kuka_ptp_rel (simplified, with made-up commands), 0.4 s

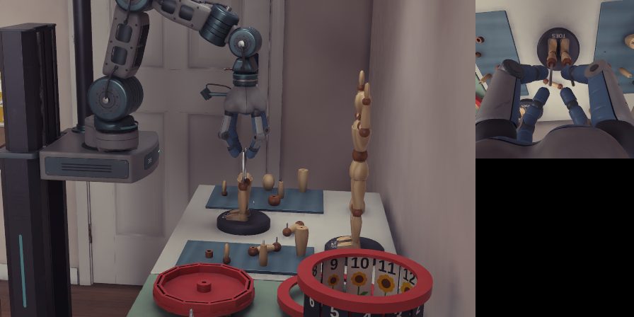R joints 68 -61 6 113 0 60 -47, 454 -194 204, 1 0 -100, 76 65 0, 34, tips 0 -26 157, 26 0 157, 0 26 158, -26 0 157. Torso joints 587. Base. Camera 620 -1902 631, -10 96 -25, 99 11 1

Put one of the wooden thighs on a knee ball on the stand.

PTP_REL {A1 -7.79, A2 -2.09, A3 -3.57, A4 -2.70, A5 0.05, A6 6.29, A7 9.82}
GRIP(43.7)
SET_thumb({thumb_x 0.0, thumb_y -4.3, thumb_z -0.2})
SET_index({index_x 4.6, index_y 0.0, index_z -0.2})
SET_middle({middle_x 0.0, middle_y 4.9, middle_z 0.0})
SET_ring({ring_x -4.9, ring_y 0.0, ring_z 0.0})
